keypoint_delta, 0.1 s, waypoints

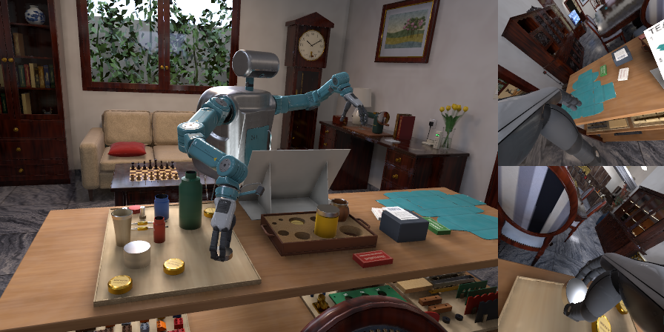R -42 481 836, 0 100 0, -25 0 -97, 47, tips 16 15 124, 25 77 125, 6 78 125. L 536 241 1751, 0 100 0, -73 0 68, 96, tips 15 12 123, 23 -106 124, 6 -106 125. Base. Camera 1391, 2 28 96, 100 -6 0

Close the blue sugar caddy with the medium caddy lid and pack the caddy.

R498501499496499486504499515t502529493i498485497m500485496 L496497498501501501501500502 B493491500
